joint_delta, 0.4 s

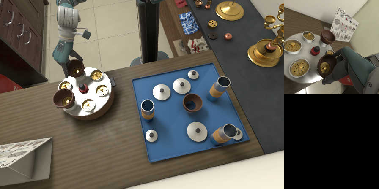R joints 121 128 -104 129 -129 87 -129, 274 -533 162, 2 -1 -100, 60 -80 2, 63, tips 15 -8 124, 15 96 127, 7 45 62, -10 43 56, -22 42 51. Torso joints 652. Base. Camera 825 -373 811, -41 12 -90, 37 93 -5

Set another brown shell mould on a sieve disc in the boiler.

R499501496499500500500522t494480491i505508498m500500501r500499500l500500500 B500500500
